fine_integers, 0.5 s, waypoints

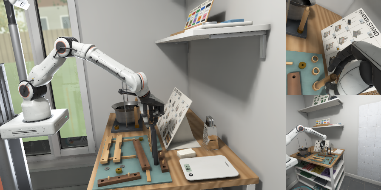R 716 -123 141, -1 0 -100, 54 84 0, 30, tips 22 43 175, 33 94 177, 9 94 177, -14 57 92, -30 55 83. Base. Camera 656 -1246 554, 3 98 -21, 100 -5 -8
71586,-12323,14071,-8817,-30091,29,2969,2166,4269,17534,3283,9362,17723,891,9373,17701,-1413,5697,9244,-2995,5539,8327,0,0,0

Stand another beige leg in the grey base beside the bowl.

71592,-12365,12179,-8822,-30125,35,3339,2097,3898,17700,3406,9374,17824,891,9382,17801,-1410,5691,9424,-3033,5540,8429,4,11,-1
